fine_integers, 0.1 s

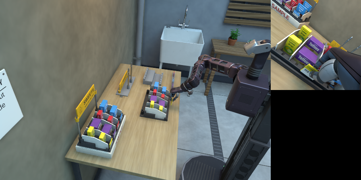R 465 5 87, 11 11 -99, 96 24 14, 0, tips 13 32 104, 14 45 105, 5 37 57, -8 34 52, -17 32 48. Base. Camera 228 1135 965, 35 -73 -58, -89 -45 4
46451,509,8718,19106,24566,2502,0,1270,3237,10387,1375,4474,10543,523,3693,5744,-808,3368,5170,-1689,3195,4766,0,0,0

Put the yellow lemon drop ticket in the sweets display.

45366,6655,8379,19099,24555,2742,0,1341,3886,10252,1455,3870,10297,521,3692,5732,-822,3383,5198,-1641,3188,4784,-7,23,3
